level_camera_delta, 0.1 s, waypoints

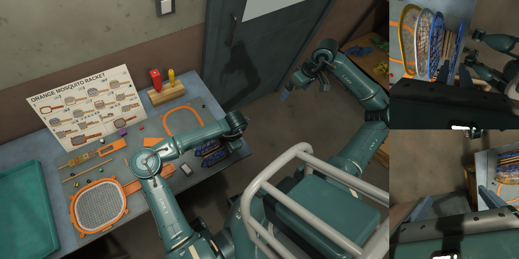R 418 664 511, 0 100 0, -87 0 -48, 110. L 147 788 328, -1 100 2, 48 2 -88, 24. Base. Camera 989, 3 89 46, 100 -3 0

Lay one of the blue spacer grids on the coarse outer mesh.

R499500499 L500511500500500500500 B500500500
